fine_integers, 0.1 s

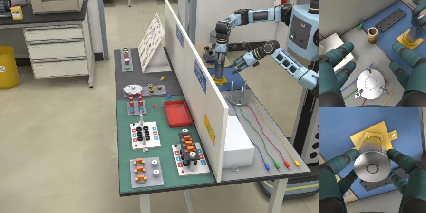R 521 -124 116, 0 0 -100, 41 91 0, 43, tips 19 -30 130, 19 29 131, -19 29 131, -19 -30 131. L 520 113 204, 58 -50 -64, -65 -76 0, 59, tips 19 38 131, 19 -38 131, -19 -38 131, -19 38 131. Base. Camera 1156 1644 980, -12 -84 -53, -99 16 -2
52107,-12351,11623,-6601,-30679,34,4281,1907,-2959,13042,1857,2943,13051,-1857,2915,13072,-1857,-2983,13067,52010,11284,20402,24500,-8948,11398,5928,1857,3791,13127,1857,-3758,13133,-1857,-3768,13117,-1857,3771,13138,0,0,0

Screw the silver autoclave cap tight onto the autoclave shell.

52125,-12317,11743,-6197,-30753,43,4648,1907,-3259,13042,1857,3243,13050,-1857,3215,13072,-1857,-3283,13067,52030,11306,20393,24496,-8945,11400,5933,1857,3809,13128,1857,-3792,13134,-1857,-3842,13116,-1857,3805,13140,-9,6,3
